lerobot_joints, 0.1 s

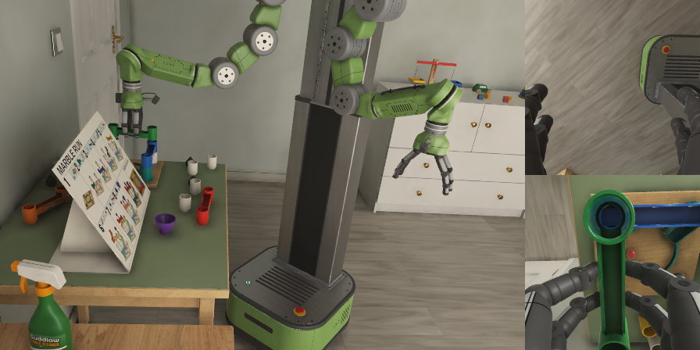R joints 35 6 28 70 132 130 56, 446 -457 130, 0 -1 -100, 74 67 -1, 18, tips 18 -17 145, 18 17 145, -18 17 145, -18 -17 145. L joints 81 -37 44 105 59 -147 69, 122 445 164, 0 0 -100, 0 -100 0, 126, tips 18 74 147, 18 -74 147, -18 -74 147, -18 74 147. Torso joints 794. Base. Camera 1406 772 688, -75 -52 -41, -60 79 9
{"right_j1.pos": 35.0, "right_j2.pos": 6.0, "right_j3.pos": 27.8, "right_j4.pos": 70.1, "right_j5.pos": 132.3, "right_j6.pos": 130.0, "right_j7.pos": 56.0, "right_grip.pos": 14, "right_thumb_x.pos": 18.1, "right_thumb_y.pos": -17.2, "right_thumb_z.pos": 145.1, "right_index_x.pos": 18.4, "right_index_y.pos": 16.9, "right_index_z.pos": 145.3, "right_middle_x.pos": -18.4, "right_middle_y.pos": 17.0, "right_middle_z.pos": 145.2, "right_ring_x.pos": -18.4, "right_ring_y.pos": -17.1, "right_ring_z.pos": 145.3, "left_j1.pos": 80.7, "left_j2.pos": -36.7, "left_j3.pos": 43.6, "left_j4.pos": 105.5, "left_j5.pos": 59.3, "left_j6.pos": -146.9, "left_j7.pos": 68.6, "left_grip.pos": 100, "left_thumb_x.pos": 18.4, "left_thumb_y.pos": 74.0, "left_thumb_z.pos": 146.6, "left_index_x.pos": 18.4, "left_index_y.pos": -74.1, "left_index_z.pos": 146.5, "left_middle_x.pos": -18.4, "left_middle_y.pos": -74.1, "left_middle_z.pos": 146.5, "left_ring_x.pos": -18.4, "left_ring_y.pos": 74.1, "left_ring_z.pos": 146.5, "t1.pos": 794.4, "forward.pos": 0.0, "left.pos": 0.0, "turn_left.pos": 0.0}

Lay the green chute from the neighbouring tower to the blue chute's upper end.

{"right_j1.pos": 35.1, "right_j2.pos": 6.4, "right_j3.pos": 26.8, "right_j4.pos": 69.9, "right_j5.pos": 133.3, "right_j6.pos": 128.5, "right_j7.pos": 56.9, "right_grip.pos": 3, "right_thumb_x.pos": 18.2, "right_thumb_y.pos": 12.0, "right_thumb_z.pos": 129.1, "right_index_x.pos": 18.4, "right_index_y.pos": -24.2, "right_index_z.pos": 119.2, "right_middle_x.pos": -18.4, "right_middle_y.pos": -23.3, "right_middle_z.pos": 119.6, "right_ring_x.pos": -18.4, "right_ring_y.pos": 23.3, "right_ring_z.pos": 119.8, "left_j1.pos": 80.7, "left_j2.pos": -36.7, "left_j3.pos": 43.5, "left_j4.pos": 105.5, "left_j5.pos": 59.3, "left_j6.pos": -146.8, "left_j7.pos": 68.6, "left_grip.pos": 100, "left_thumb_x.pos": 18.4, "left_thumb_y.pos": 74.0, "left_thumb_z.pos": 146.6, "left_index_x.pos": 18.4, "left_index_y.pos": -74.1, "left_index_z.pos": 146.5, "left_middle_x.pos": -18.4, "left_middle_y.pos": -74.1, "left_middle_z.pos": 146.5, "left_ring_x.pos": -18.4, "left_ring_y.pos": 74.1, "left_ring_z.pos": 146.5, "t1.pos": 794.4, "forward.pos": 0.0, "left.pos": 0.0, "turn_left.pos": 0.0}
